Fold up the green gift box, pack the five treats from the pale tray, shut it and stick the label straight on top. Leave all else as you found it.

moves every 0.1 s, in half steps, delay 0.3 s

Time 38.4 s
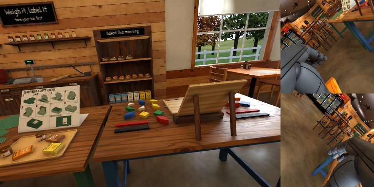C518 R740552349468594489410466471081t513490603i518589604m503590605r489590602l476588586e814537423 L751551267466594502594534495081t513510603i518411604m503410605r489410602l476412586e842540216

hold
hold
hold
Le498484494
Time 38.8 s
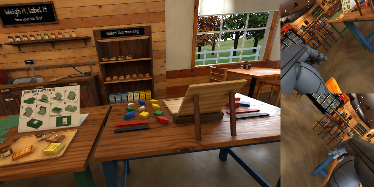C518 R740551349468594489411466471081t513490603i518589604m503590605r489590602l476588586e813530425 L751551267466594502594534495081t513510603i518411604m503410605r489410602l476412586e842540216

Le497462484
Le495442478
Le495434478
Le495434480
Le497450486
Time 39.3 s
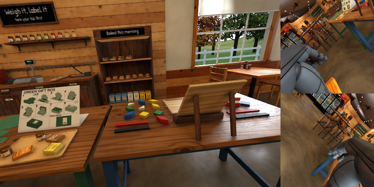C518 R740551349468594489410466471081t513490603i518589604m503590605r489590602l476588586e813530425 L751551267466594501594534495081t513510603i518411604m503410605r489410602l476412586e842537215

hold
hold
hold
hold
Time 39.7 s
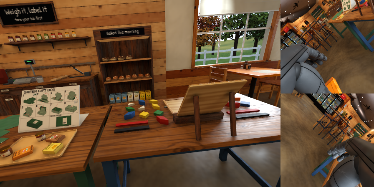C518 R740551349468594489410466471081t513490603i518589604m503590605r489590602l476588586e813530425 L751551267466594501594534495081t513510603i518411604m503410605r489410602l476412586e841527212

B501500500
B506501500
B514502499
B523503498
B531504498
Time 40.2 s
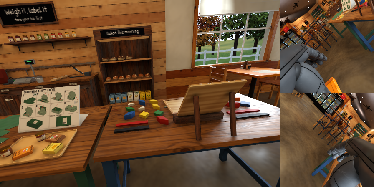C518 R740551349468594489410466471081t513490603i518589604m503590605r489590602l476588586e813530425 L751551267466594502594534495081t513510603i518411604m503410605r489410602l476412586e841526211

B538506498
B544507498
B550507498
B554507497
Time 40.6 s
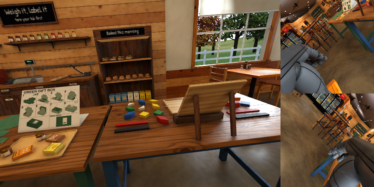C518 R731551347468594489410466471081t513490603i518589604m503590605r489590602l476588586e805530423 L742551265466594502594534495081t513510603i518411604m503410605r489410602l476412586e832526209

B556508497
B556508497
B556508497
B555508497
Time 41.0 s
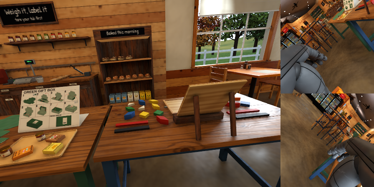C518 R711551343468594489410466472081t513490603i518589604m503590605r489590602l476588586e786530418 L722551261466594502594534494081t513510603i518411604m503410605r489410602l476412586e811526204

B553508497
B549507497
B543506498
B536505498
